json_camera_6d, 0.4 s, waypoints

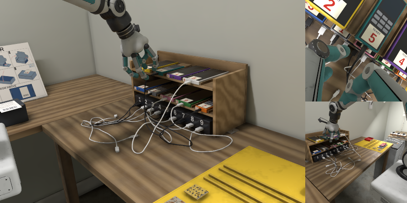R -18 -122 1092, 45 71 55, 42 38 -83, 52, tips 0 -29 147, -20 7 93, 14 20 147, -29 39 146, -46 -15 147. Base. Camera 459, -7 -94 -34
{"arm": {"position": [-0.018, -0.122, 1.092], "rotation": [0.791, -0.599, 0.124, 0.416, 0.379, -0.826], "gripper": 0.052, "thumb": [0.000, -0.029, 0.147], "index": [-0.020, 0.007, 0.093], "middle": [0.014, 0.020, 0.147], "ring": [-0.029, 0.039, 0.146], "little": [-0.046, -0.015, 0.147]}, "base": [0.000, 0.000, 0.000]}

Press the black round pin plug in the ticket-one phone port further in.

{"arm": {"position": [-0.105, -0.100, 1.097], "rotation": [0.721, -0.689, 0.072, 0.381, 0.308, -0.872], "gripper": 0.052, "thumb": [0.000, -0.029, 0.147], "index": [-0.020, 0.007, 0.093], "middle": [0.014, 0.020, 0.147], "ring": [-0.029, 0.040, 0.146], "little": [-0.047, -0.015, 0.147]}, "base": [0.000, 0.000, 0.000]}
